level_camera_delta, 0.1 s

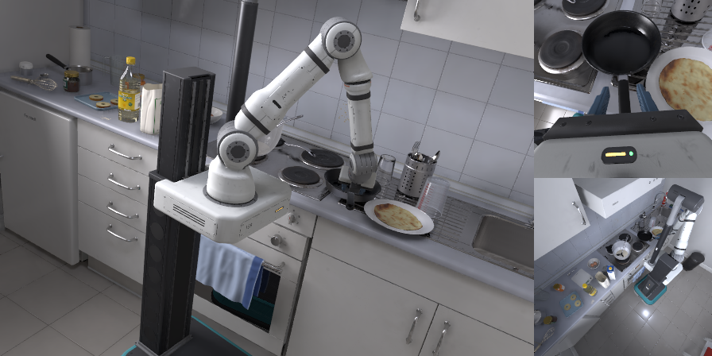R 403 682 1482, 14 72 68, 98 1 -21, 49. Base. Camera 771, 7 42 90, 99 -16 0

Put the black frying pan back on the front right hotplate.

R499500500500500500500 B500500500
